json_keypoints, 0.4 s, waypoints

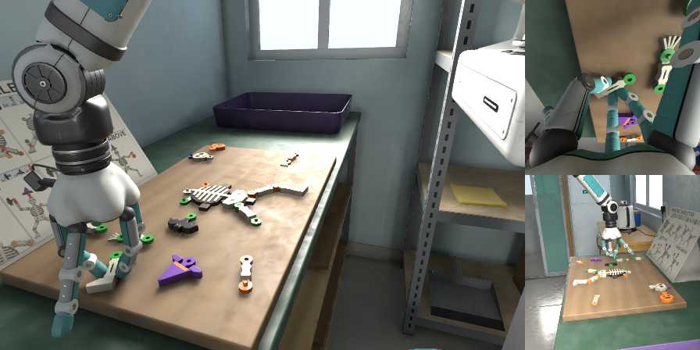R 601 260 39, 0 0 -100, -81 -59 0, 13, tips 0 -16 148, 113 -37 129, 8 12 148, -7 10 148, -108 -35 133. Base. Camera 270 527 325, 33 -86 -39, -94 -35 -4
{"arm": {"points": [601.4, 260.7, 159.3, 614.6, 270.1, 39.3, 588.3, 250.7, 39.3], "thumb": [0.0, -16.0, 147.5], "index": [112.7, -36.7, 129.0], "middle": [8.3, 11.7, 147.8], "ring": [-7.4, 10.4, 148.2], "little": [-108.5, -35.4, 133.1]}, "base": [0.0, 0.0, 0.000]}

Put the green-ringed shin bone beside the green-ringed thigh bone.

{"arm": {"points": [601.6, 260.5, 165.2, 609.7, 266.2, 45.2, 593.6, 254.3, 45.2], "thumb": [0.0, -11.2, 144.5], "index": [106.4, -34.6, 134.4], "middle": [6.6, 9.4, 144.8], "ring": [-5.8, 8.0, 145.2], "little": [-107.4, -35.4, 133.2]}}
